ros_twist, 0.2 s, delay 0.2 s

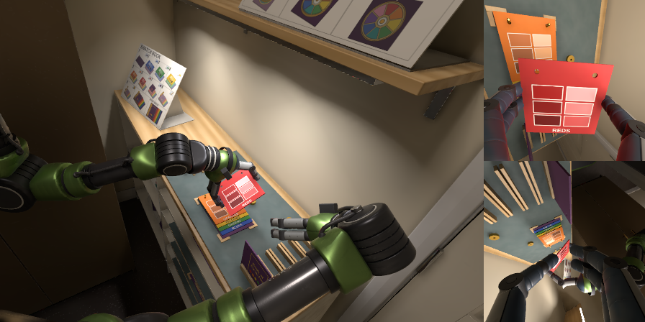R 557 -107 1083, -28 72 -64, -93 -3 37, 16, tips 0 -17 146, 12 16 147, -12 16 147. L 554 82 1028, 49 -2 -87, 87 -5 50, 103, tips 0 61 145, 12 -60 146, -12 -60 146. Camera 263 -350 1527, 44 66 -61, 87 -48 11

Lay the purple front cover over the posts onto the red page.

right_twist: {linear: {x: -0.075, y: -0.112, z: -0.126}, angular: {x: -0.10, y: -0.66, z: 0.05}}
right_gripper: {position: 0.016}
right_thumb: {thumb_x: 0.000, thumb_y: 0.000, thumb_z: 0.000}
right_index: {index_x: 0.000, index_y: 0.000, index_z: 0.000}
right_middle: {middle_x: 0.000, middle_y: 0.000, middle_z: 0.000}
left_twist: {linear: {x: -0.018, y: 0.063, z: -0.078}, angular: {x: -0.02, y: 0.64, z: 0.16}}
left_gripper: {position: 0.089}
left_thumb: {thumb_x: 0.000, thumb_y: 0.000, thumb_z: 0.000}
left_index: {index_x: 0.000, index_y: 0.000, index_z: 0.000}
left_middle: {middle_x: 0.000, middle_y: 0.000, middle_z: 0.000}
